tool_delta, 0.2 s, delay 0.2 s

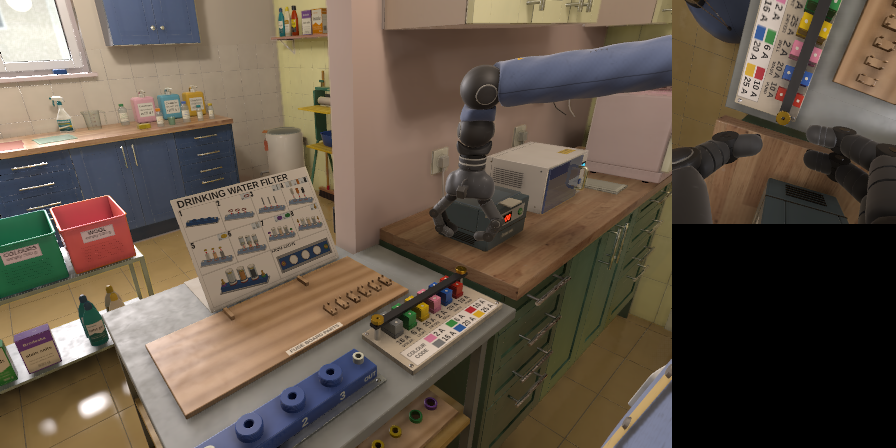R 304 449 896, 0 100 0, -82 0 57, 46, tips 0 -35 159, 15 33 160, -15 33 160. Base. Camera 596, -1 41 91, 100 4 0

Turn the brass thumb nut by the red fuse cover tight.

R500500466501500500501t500499500i500500500m500500500 B500500500
